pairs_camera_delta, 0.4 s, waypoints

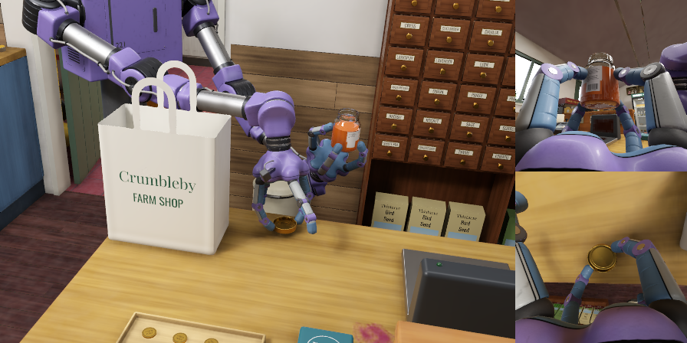R 68 119 1348, 9 97 24, -41 -18 89, 195, tips 0 -137 159, 38 1 182, 0 138 162, -37 0 183. L 232 -92 1453, 23 -48 -85, -85 -53 7, 71, tips 0 44 179, 45 -1 178, 0 -47 178, -43 -1 178. Camera 732, 4 -90 -44

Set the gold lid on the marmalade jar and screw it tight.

R: position x=+0 y=-1 z=-1 thumb thumb_x=+0 thumb_y=+0 thumb_z=+0 index index_x=-7 index_y=+0 index_z=-2 middle middle_x=+0 middle_y=+0 middle_z=+0 ring ring_x=+5 ring_y=+1 ring_z=-2 | L: position x=+0 y=-1 z=-1 rotation rx=+0.0 ry=+0.0 rz=+0.0 grip=-15 thumb thumb_x=+2 thumb_y=-31 thumb_z=-15 index index_x=-46 index_y=+8 index_z=-27 middle middle_x=+0 middle_y=+43 middle_z=-21 ring ring_x=+32 ring_y=-4 ring_z=-14
